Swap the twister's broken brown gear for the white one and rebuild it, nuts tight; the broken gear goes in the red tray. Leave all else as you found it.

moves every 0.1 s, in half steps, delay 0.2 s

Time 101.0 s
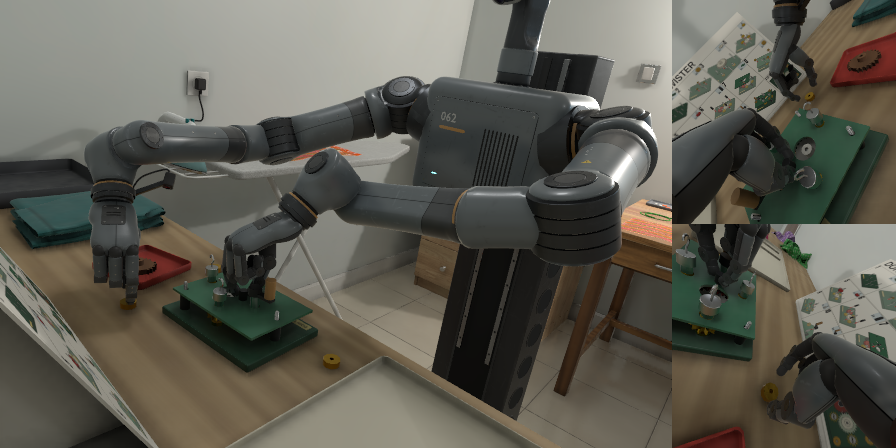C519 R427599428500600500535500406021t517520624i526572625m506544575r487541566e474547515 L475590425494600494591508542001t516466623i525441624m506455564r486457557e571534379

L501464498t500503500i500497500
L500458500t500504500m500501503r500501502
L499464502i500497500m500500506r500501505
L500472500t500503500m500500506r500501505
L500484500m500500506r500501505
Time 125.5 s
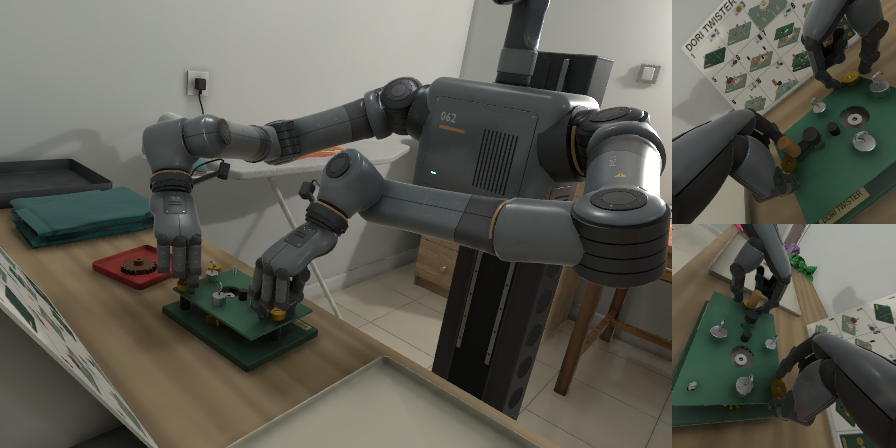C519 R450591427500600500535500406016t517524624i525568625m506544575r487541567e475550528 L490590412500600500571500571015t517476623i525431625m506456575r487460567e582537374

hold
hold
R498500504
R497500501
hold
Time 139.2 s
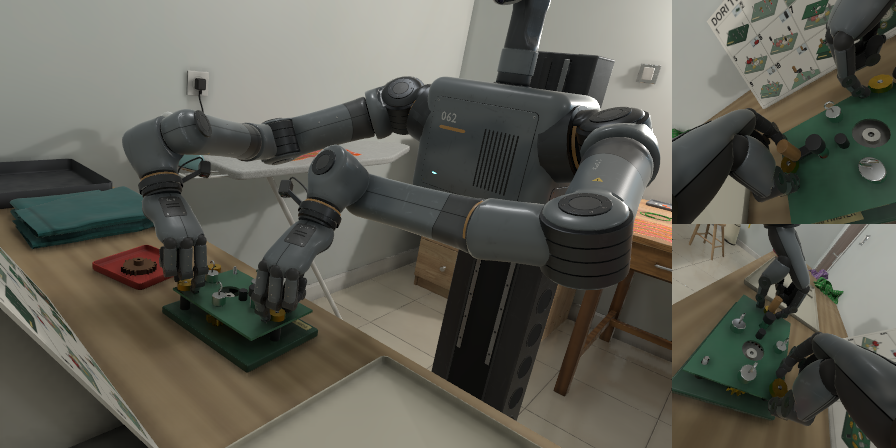C519 R450591427500600500559500420014t517525624i525568625m506544575r487541567e474549522 L490590412500600500548500588014t517475624i525432625m506456575r487460567e575540378

Rt500509497i499491497m500500498r500500498 Lt500494499i499508498m500500499r500500499
Rt502516495i499485494m500500497r500500497 Lt501488496i499514495m500500497r500500497
Rt502519494i499482493 Lt502482494i499519493
Rm500500497r500500497 L503500499m500500497r500500497
R498498499499508502500t502519494i498481493m500500497r500500497 L503498499500508500500t502482494i498519493m500500497r500500497
R498498499499524502500t503519494m500500497r500500497 L504498497500524500500m500500497r500500497
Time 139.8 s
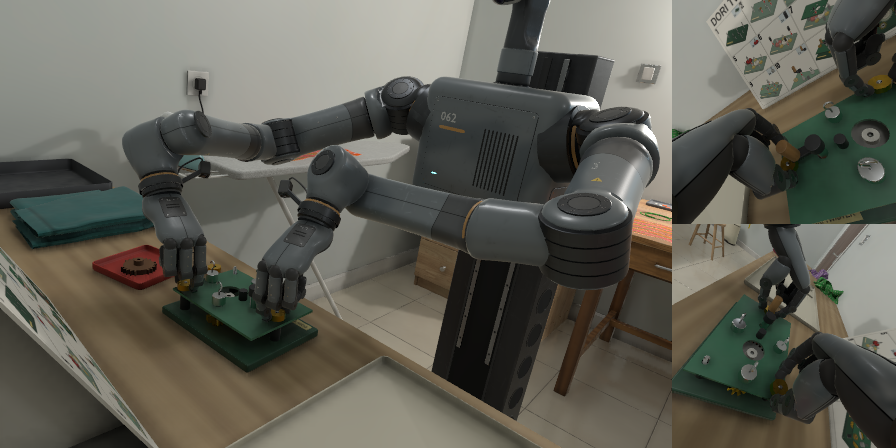C519 R450592427500600500559500420008t516529623i525564625m506544573r487541564e474549522 L490591412500600500548500587008t517471623i525436625m506456572r487459564e575540378

R498498499500534500500m500500497r500500497 L502498496500534500500m500500497r500500497
R496498498500536500500m500500497r500500497 L502498496500536500500m500500497r500500497
R495498497499538502500 L503500495500536500500e532482478
R494498499499538502500m500500497r500501498 L501500494500536500500m500500497r500499498
R494498499499532502500 L500498496500532500500
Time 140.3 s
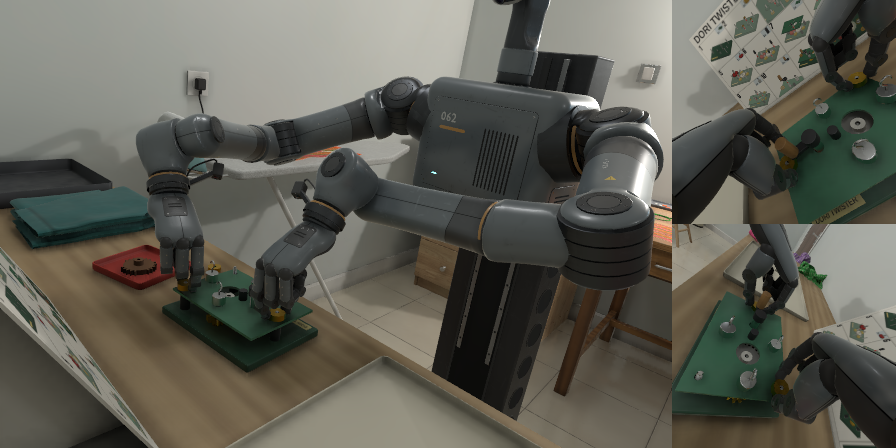C519 R451592427501600501538500407007t514530623i525563625m506544567r487541559e476550529 L490591412500600500569500573007t518470623i525436625m506456567r487459559e581537374

R492498498499522502500 L500500496500522500500
R492498498500516500500t507518494m500501498r500501499 L500500496500516500500m500499498r500499499
R492498498500514500500 L500500496500514500500
R492498498499514502500 L500500496500512500500
R492498498499514502500 L500498496500512500500
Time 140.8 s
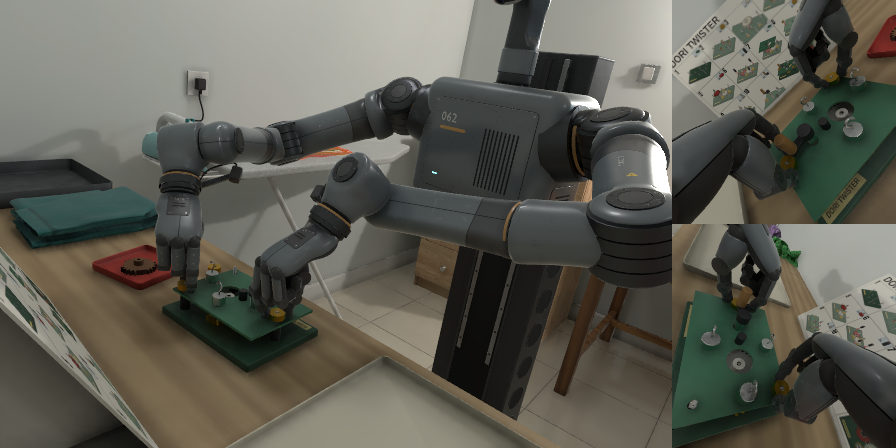C519 R451592428501600500518500402006t514530623i525562624m506544565r487542558e476551532 L490590412500600500583500556008t518470623i525436625m506456565r487458558e585536372

R492498498499514502500 L500500496500512500500
R492498498499514502500 L500500496500514500500t499482494r500499499
R498500499500498500500 L498500499500500500500
hold
hold
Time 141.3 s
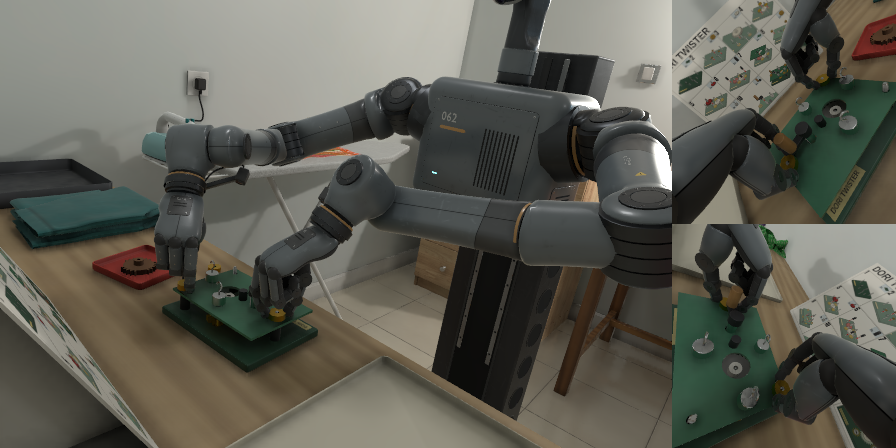C519 R451592427501600500507500400007t515530623i525562624m506545564r486542557e477552534 L490590412499600500588501547007t517470623i525436625m506455563r486457557e587535371

R498500499500502500500 L500500500500500500500
hold
hold
L498500499500510500500
Rt507519495 L499500497500520500500
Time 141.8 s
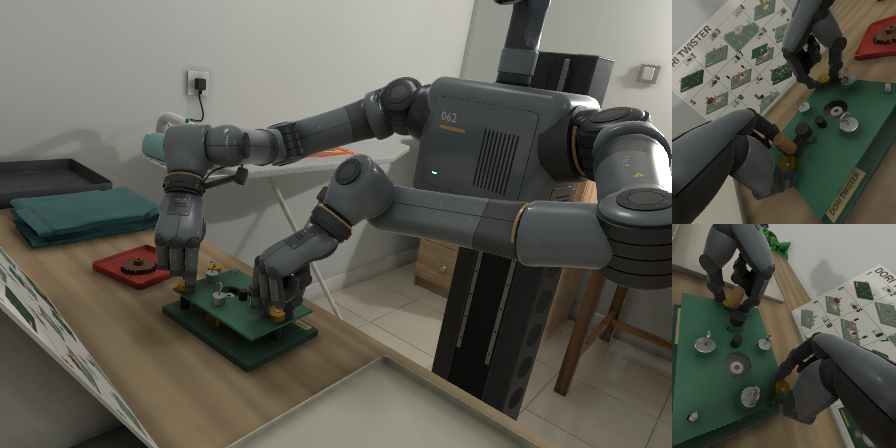C519 R451592427501600500509500400007t515530623i525562624m506545564r486542557e477552534 L490591412500600500587500549007t515470623i525437625m506455563r486457556e587535371

L499500497500524500500
L499500497501526498500
L499500497501526498500
L499500497500524500500
L499500497500516500500
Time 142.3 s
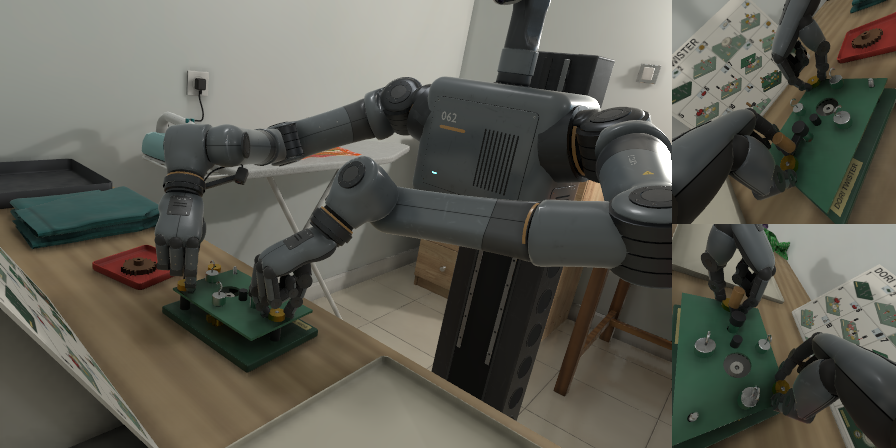C519 R451592428501600500509500400006t516530623i525562624m506545564r486542557e477552534 L490590412500600500594500534008t516470623i525437625m506455563r486457556e590534370

L498502499500508500500
hold
hold
R496500498500514500500
R496500498500526500500
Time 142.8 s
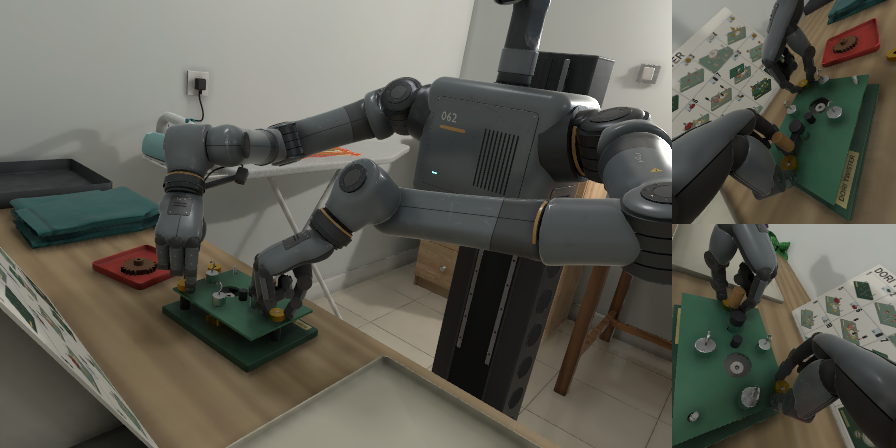C519 R451592428501600500509500400006t517530623i525562624m506545564r486542557e477552534 L490590411500600500597500522008t516470623i525437625m506455563r486457556e591533369

R496500500499530502500
R494500499499530502500
R492500498500524500500
R492500498500516500500
R491500500499514502500
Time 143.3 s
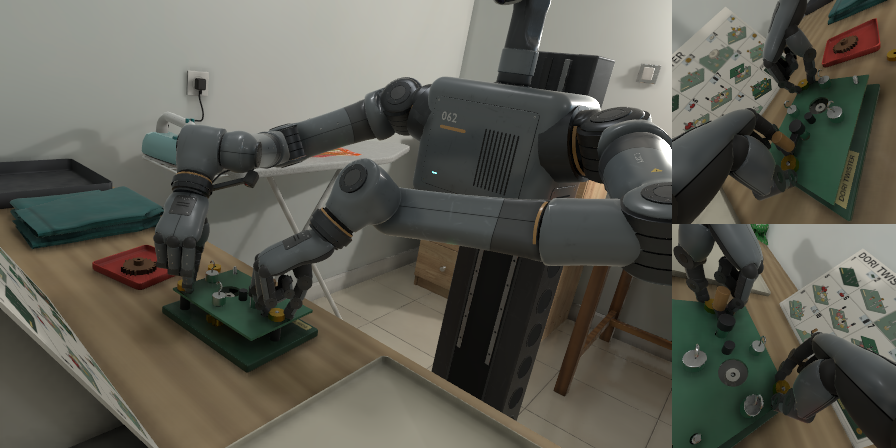C519 R451592427501600500487500401007t516530623i525562624m506545564r486542557e478554536 L490590411500600500597500523008t516470623i525436625m506455563r486457556e591533369

R498502499500498500500 L498502499500500500500
hold
hold
Lt502482494
hold
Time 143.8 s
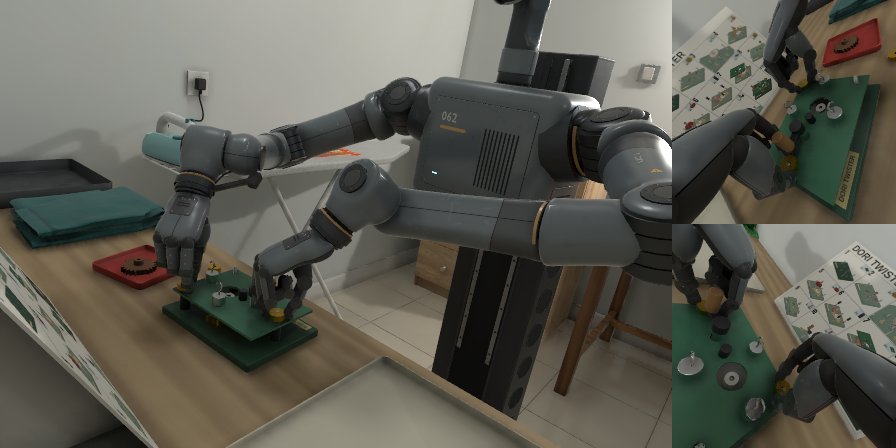C519 R451592427501600500485500401006t516530623i525561624m506545564r486542557e478554536 L490590411500600500597500523008t516470623i525437625m506455563r486457556e591533369

Rt505514496i499488496 L498500499t502487497i499513496
R498500499t502504499i500497499 Lt500496499i499504499
R498498499t500499500i500501500 L498498499t500501500i500499500
Rt500499500i500501500 Li500499500
R498494499t500498500i500501500 L500494500t499501500i500498500
R497480501t500498500i500502500 L500480500t499502500i500498500
R494466503500496500500t501494500i501506500m500499502r500499502 L496466495t500504500i501496500m500501502r500501502
R481452515499484502500t501493500i501508500m500500506r500499505 L487450473m500500506r500501505
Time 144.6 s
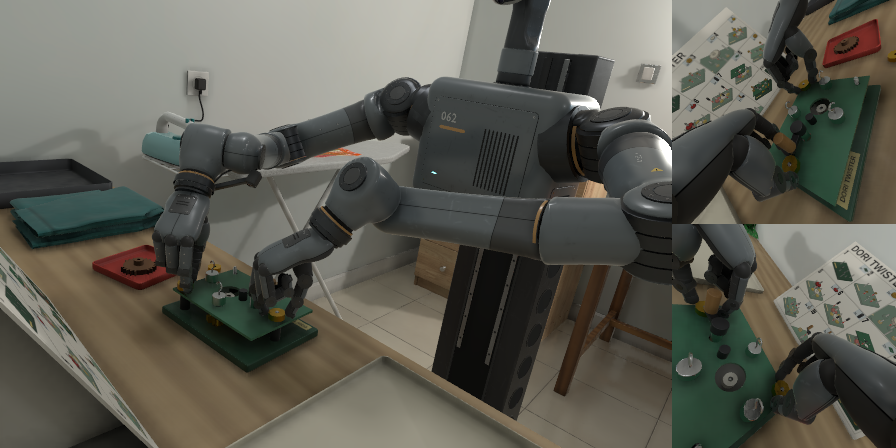C519 R451591427501600500485500401011t515527624i525564625m506545564r486542557e478553536 L489589411500600500597500523012t516473623i525434625m506455563r486457556e591532369

R465444527499472502500t501495500m500500506r500499505 L482438449i500497500m500500506r500501505
R457440534501466503500i500503500m500500506r500499506 L487426439m500500506r500501505
R462444538500466504500m500500505r500499505 L501420442t500501500m500500505r500501505
R473456542498466504500m500499505 L529418454m500501505r500501504e543448487
R482470547498464504500r500500502 L553420472r500501503e560446489
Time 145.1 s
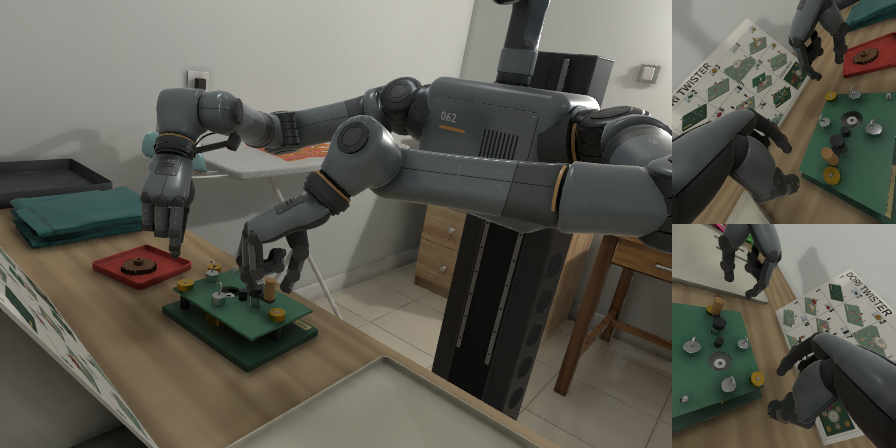C519 R443576433499600500506500400021t516521624i526572625m506544571r487541564e475546537 L486573400500600500597500523017t516477623i526430625m506456571r487458562e593524367

R490480549498464504500 L558434485r500501502
R494488549499466502500 L548450491
R497498553499466502500 L525474495
R502506556499464502500 L507494499
R506510553499464502500
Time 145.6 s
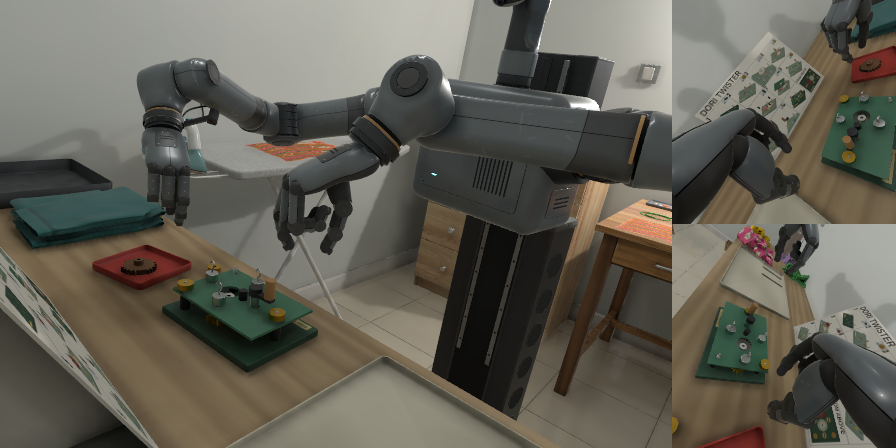C519 R440570447497600497539499408020t516520624i526572625m506543575r487540566e474542541 L499555394499600499597501523017t516477623i526430625m506457575r487460567e607513365

R510516550498466504500
R518530548498466504500
R526544545499464502500
R535562541497464501500e516512525
R540574532497466501500
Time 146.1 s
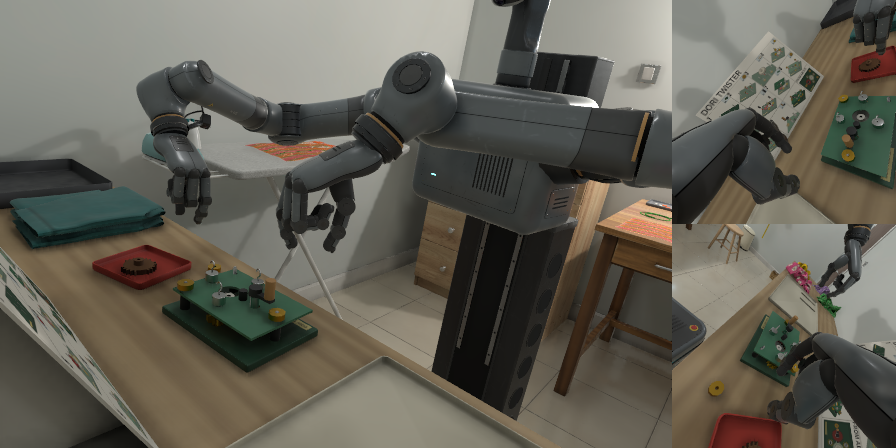C519 R443576461495600493568498427020t516520624i526572625m506543575r487540566e477542548 L499555394500600500597500523017t516477623i526430625m506457575r487460567e608512365

R538572527497470501500
R533564520500474500500
R521556511500484500500
R509546505
R502526501
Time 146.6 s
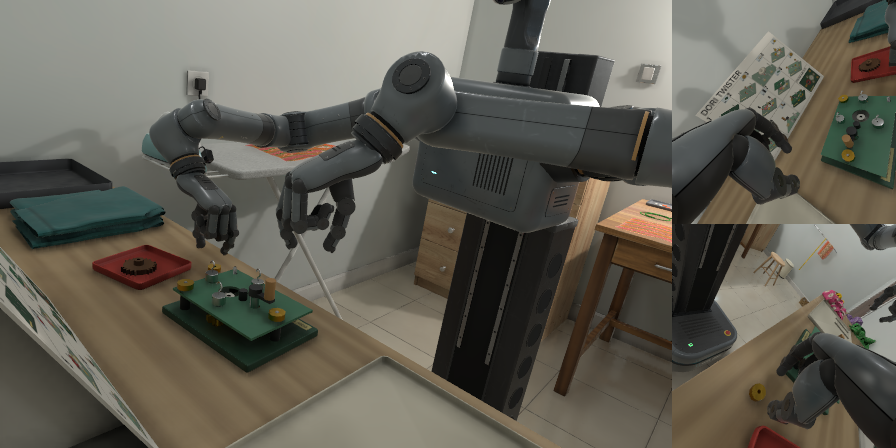C519 R453595469497599490586498450020t516520624i526572625m506543575r487540566e482548553 L499555394500600500597500523017t516477623i526430625m506457575r487460567e608511365

hold
hold
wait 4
R501498498
hold
hold
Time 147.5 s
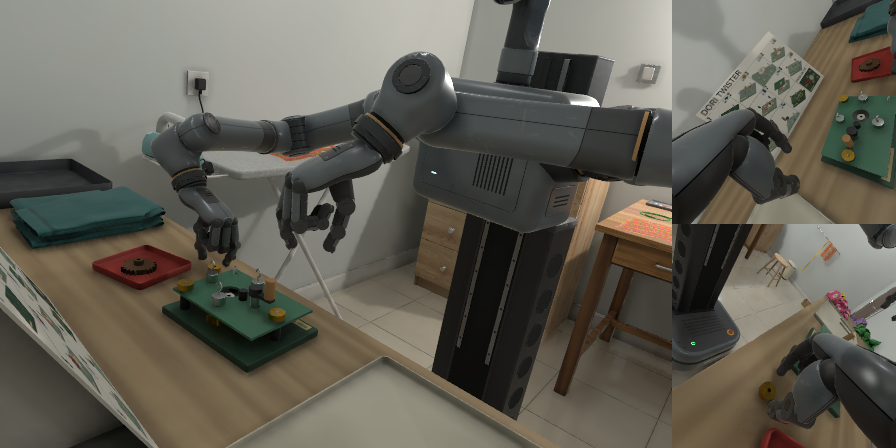C519 R453599469497599490586498449020t516520624i526572625m506543575r487540566e482549553 L499555394500600500597500523017t516477623i526430625m506457575r487460567e608511365

Rt500501500
R501502503t501503500i500499500
R502506505t501509499i500492499m500500498r500500499
R502510505t500503500i500498500m500501500r500500501
R500510504t500509498i499492498m500500498r500500498
R498510504t499496501i500503501m500500501r500500501
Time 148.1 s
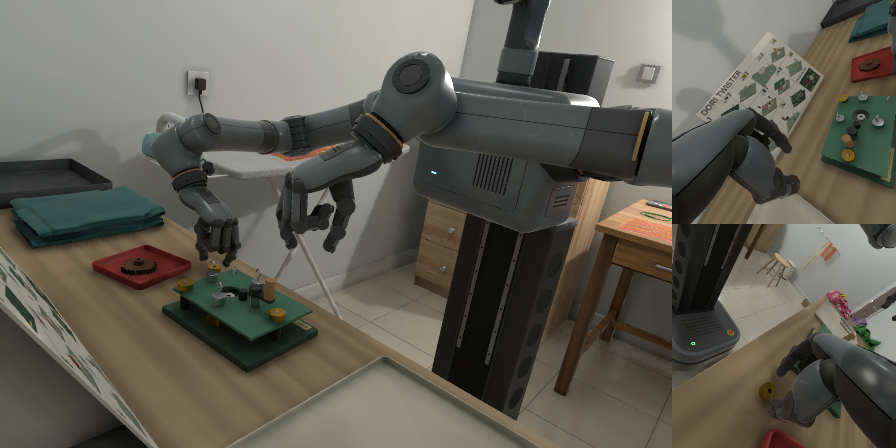C519 R453599469497599490586498449016t517524623i526570625m506543575r487540566e483550554 L499555394500600500597500523017t516477623i526430625m506457575r487460567e608511365

R499510502
R500512500t500494501r500500501
R500512500
R500510500
R500510500
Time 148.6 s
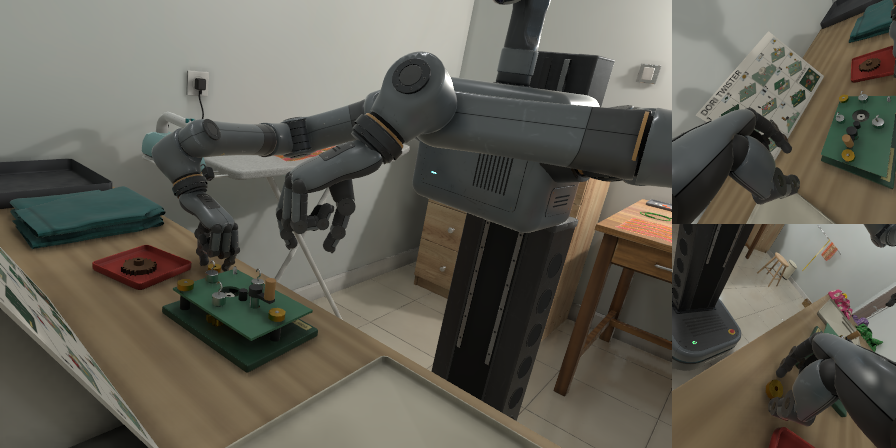C519 R453602470497599490586498450017t517523624i526570625m506544575r487540567e483551554 L499555394500600500597500523017t516477623i526430625m506457575r487460567e608511365

R502512501
R502500501
hold
R498500499
hold
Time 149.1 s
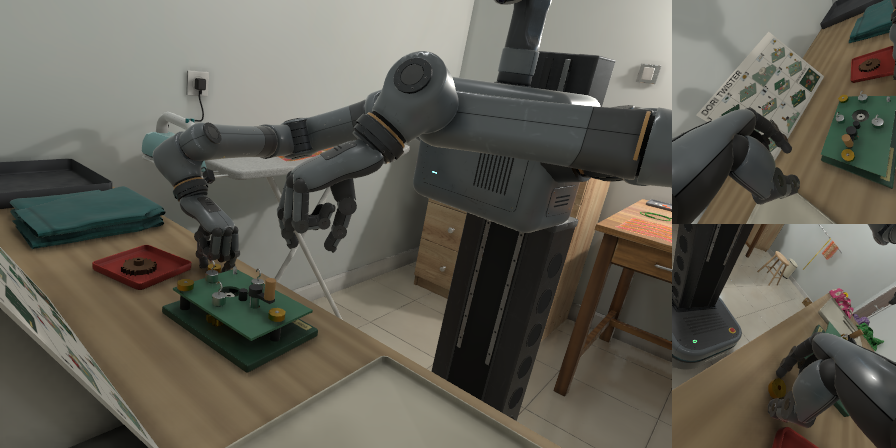C519 R453603470497599490586498449018t517522624i526570625m506544575r487540567e483551554 L499555394500600500597500523017t516477623i526430625m506457575r487460567e608511365

hold
hold
R500498500t500506500i500494500
hold
Rt500506500i500494500
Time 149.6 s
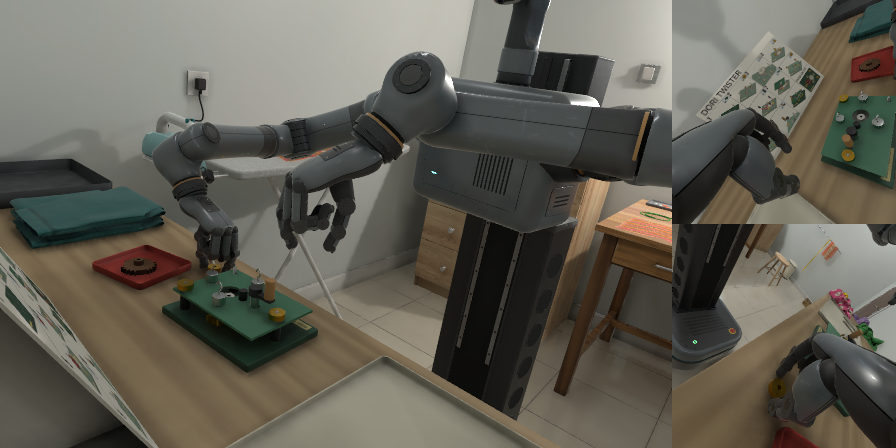C519 R453603470497599490586498449016t517523624i526569625m506544575r487540567e483551554 L499555394500600500597500523017t516477623i526430625m506457575r487460567e608511365

Rt500505500i500494500
Rt500502499i500497499
Rt501505499i500493498m500500499r500500499
Rt501509497i499490496m500500497r500500497
Rt501511497
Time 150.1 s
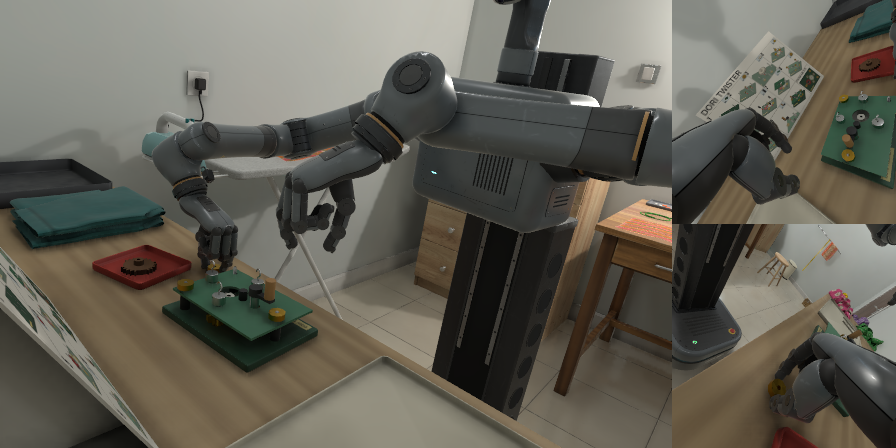C519 R453603470497599490586498449010t516527624i525564625m506544575r487540567e483551554 L499555394500600500597500523017t516477623i526430625m506457575r487460567e608511365

Rt501512497i499489497m500500497r500500497
Rt502511497i499490497m500500497r500500497
Rt503511498m500500497r500500497
R500498500m500500497r500500497
R500484500
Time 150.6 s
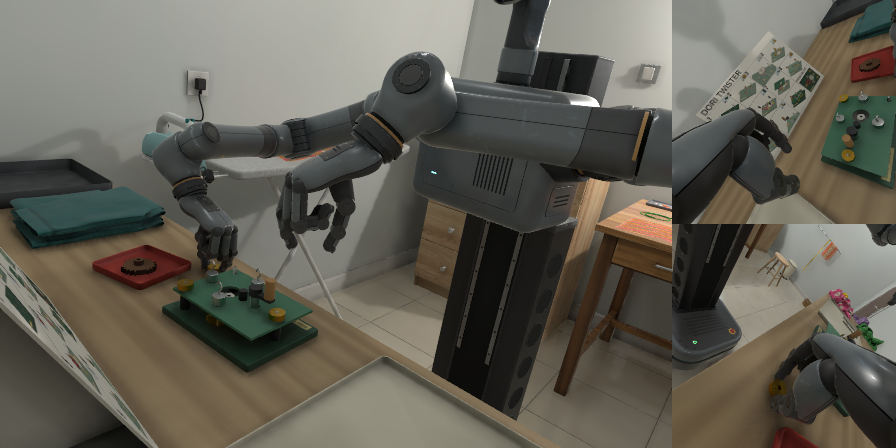C519 R453603470497599490586498449008t515529623i525563625m506544570r487541562e483551554 L499555394500600500597500523017t516477623i526430625m506457575r487460567e608511365

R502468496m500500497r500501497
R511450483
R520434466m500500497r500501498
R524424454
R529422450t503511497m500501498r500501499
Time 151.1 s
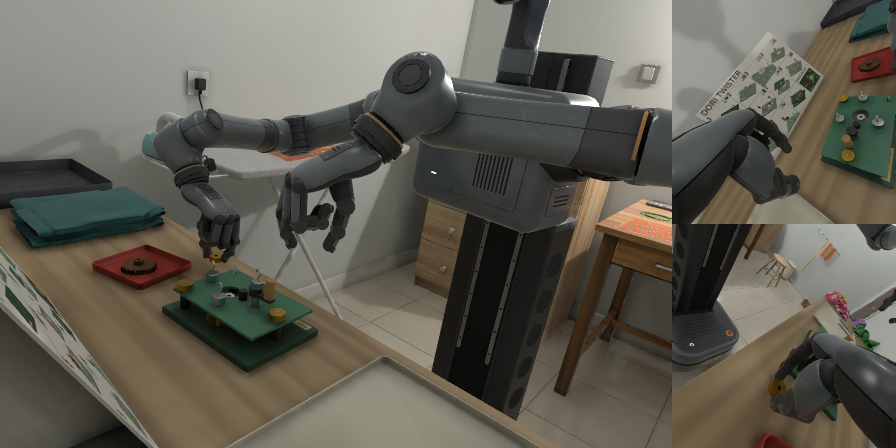C519 R455593466497599490586498449008t516529624i525563625m506544566r487542558e481548553 L499555394500600500597500523017t516477623i526430625m506457575r487460567e608511365

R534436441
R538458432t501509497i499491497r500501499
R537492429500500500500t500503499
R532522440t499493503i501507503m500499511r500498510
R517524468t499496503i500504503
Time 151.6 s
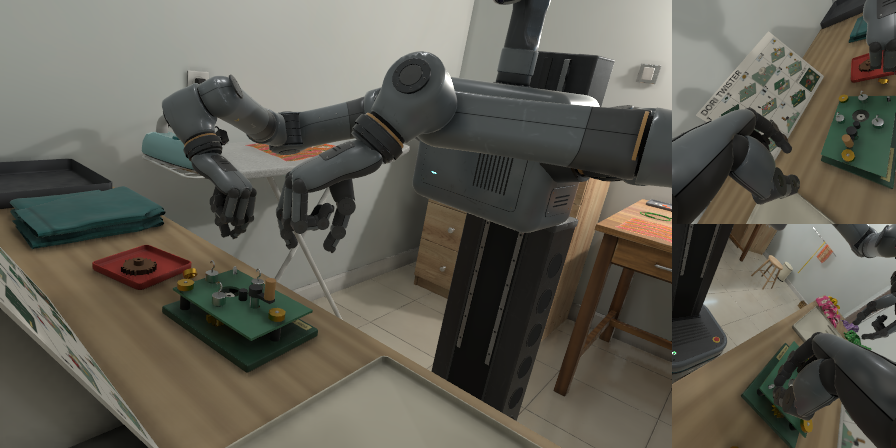C519 R464579449497599490586498449000t518539621i524552622m506545564r486543557e477548541 L499555394500600499597500523017t516477623i526430625m506457575r487460567e608511365

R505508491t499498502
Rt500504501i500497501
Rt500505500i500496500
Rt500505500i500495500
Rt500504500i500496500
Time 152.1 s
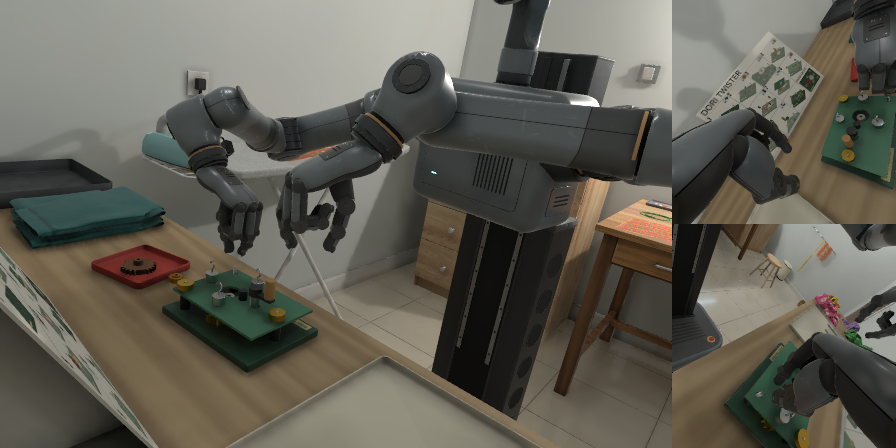C519 R467582444497599490586498449000t517536624i524556625m506544575r487541567e477550538 L499555394500600499597500523017t516477623i526430625m506457575r487460567e608511365

R500494500t500499500i500500501
R500486500t500490501i501509501
R491474491504490500500t500483500i502518500
R479462480510476498500t500483500i502517499
R474456473512468499500t500489499
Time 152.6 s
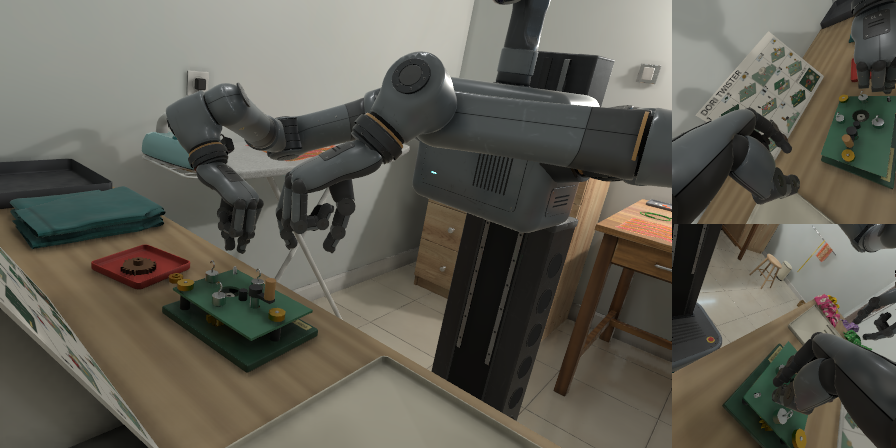C519 R466579444497600491588498452004t517531624i525560627m506544575r487541567e476548536 L499555394500600499597500523017t516477623i526430625m506457575r487460567e608511365

R472454472513466500500e478454414
R472458476514466499500e481442420
R471462482514468499500e487438425
R470472489512468502500e494444434
R470478493512468504500e500446441
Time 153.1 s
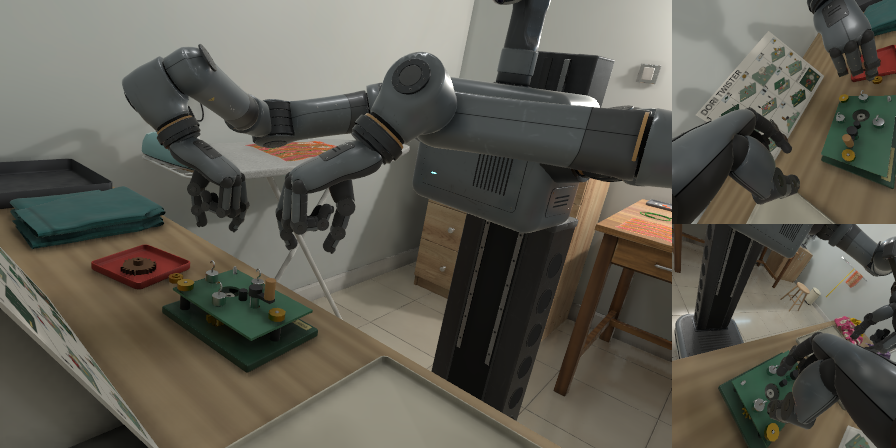C519 R459569438500600502598500479020t517521623i526572625m506544575r487541567e471539518 L499555394500600500597500523017t516477623i526430625m506457575r487460567e608512365

R470486500513468505500e501436451
R469492504513468505500e504420454
R465496511512468507500e509416457 Le500500500
R462500516512468507500e515424454
R465508520512468507500e519442456
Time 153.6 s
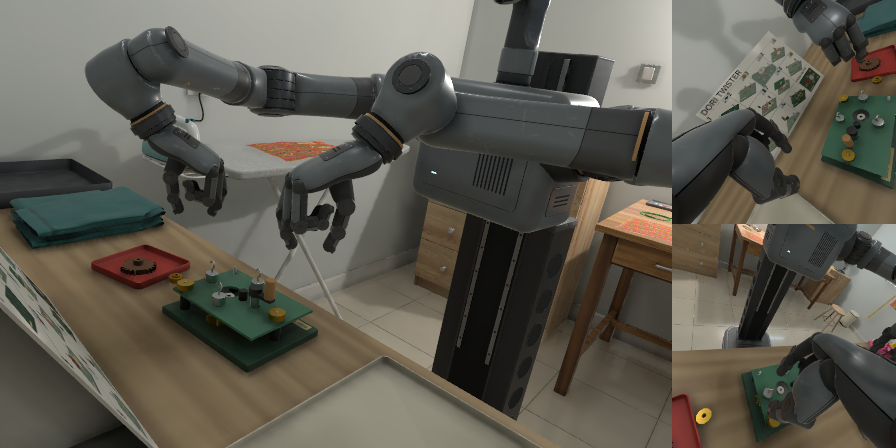C519 R449564438494599514599504513020t517521623i526572625m506544575r487541567e471516499 L499555394500600499597500523017t516477623i526430625m506457575r487460567e608511365

R468512522512468507500e519458460
R474522523512468507500e514478473
R481530524512466507500e507496488
R489544526511466508500e501498503
R496558529510468510500e495500518
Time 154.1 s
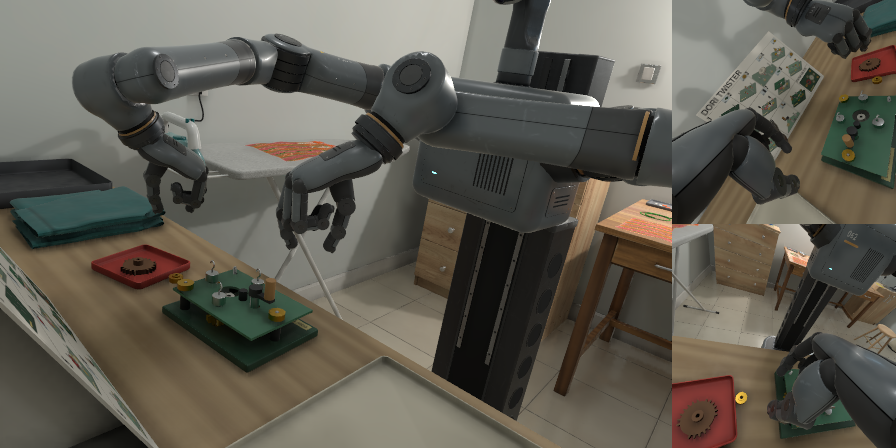C519 R441568443484596521591506541020t517521623i526572625m506544575r487541567e475507491 L499555394500600500597500523017t516477623i526430625m506457575r487460567e608511365

R500568534508468511500e489504526
R503576538508466511500e487510525
R503574538509466509500e490514524
R503568533509468509500e492514519
R501560523505478507500e494518511
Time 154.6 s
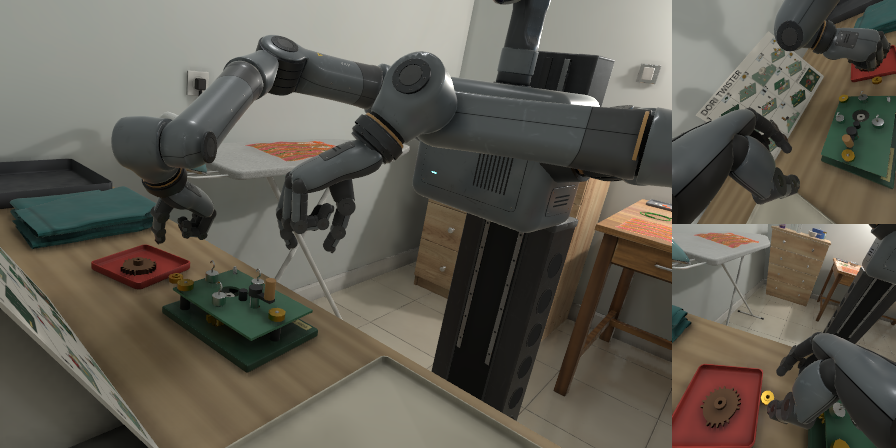C519 R440587453466592522570509571021t517521623i526572625m506544575r487541567e473509496 L499555394500600500597500523017t516477623i526430625m506457575r487460567e608511365

R501552512e498520499
R502534505
hold
R500500500500500500500
hold
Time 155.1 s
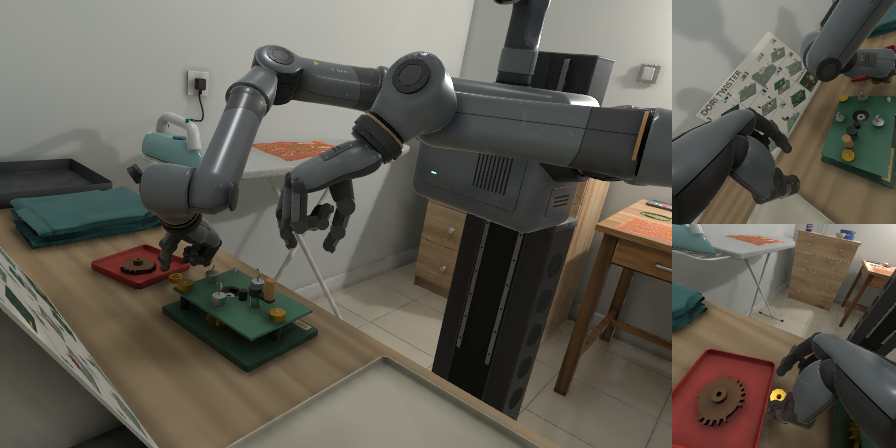C519 R440598457462590520562509578021t517521623i526572625m506544575r487541567e472512497 L499555394500600500597500523017t516477623i526430625m506457575r487460567e608511365

hold
R501502498
R500506496
R501508494
R503510495
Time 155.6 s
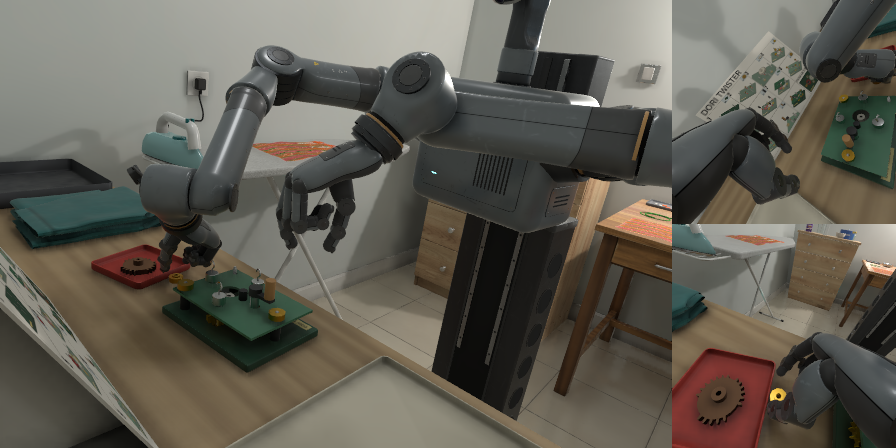C519 R440599456462590520562509578021t517521623i526572625m506544575r487541567e472513497 L499555394500600500597500523017t516477623i526430625m506457575r487460567e608511365

R502510496
R500510500
R500510500
R500510500
R500510500
